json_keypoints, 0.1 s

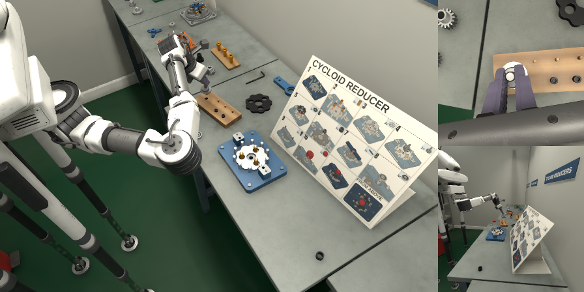R 685 110 115, 44 19 -87, 40 -92 0, 11. Base. Camera 411 -754 846, 21 60 -77, 90 -42 -9
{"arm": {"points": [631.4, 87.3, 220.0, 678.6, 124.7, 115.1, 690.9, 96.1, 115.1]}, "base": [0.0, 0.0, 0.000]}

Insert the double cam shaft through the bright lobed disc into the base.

{"arm": {"points": [629.6, 43.4, 233.0, 683.4, 67.6, 128.1, 688.4, 48.2, 128.1]}, "base": [-0.1, -0.3, 0.000]}
